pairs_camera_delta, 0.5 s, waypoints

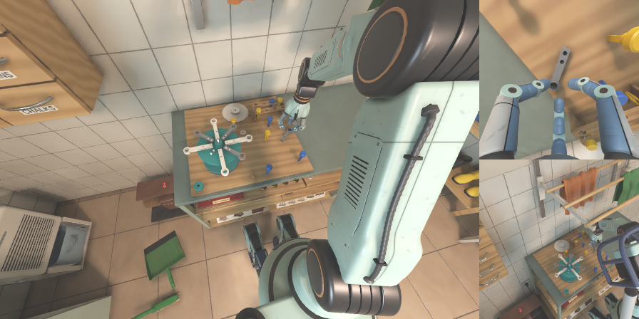R 220 -150 710, -2 47 88, -67 -66 34, 34, tips 0 -25 146, 22 12 146, -22 12 147. Base. Camera 596, 0 -50 -87

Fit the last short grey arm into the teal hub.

position x=+3 y=-3 z=+13 rotation rx=-1.4 ry=+4.5 rz=+5.4 thumb thumb_x=+0 thumb_y=-1 thumb_z=+0 index index_x=+0 index_y=+0 index_z=+0 middle middle_x=-1 middle_y=+1 middle_z=+0 | base forward=+0 left=+0 turn_left=+0.0
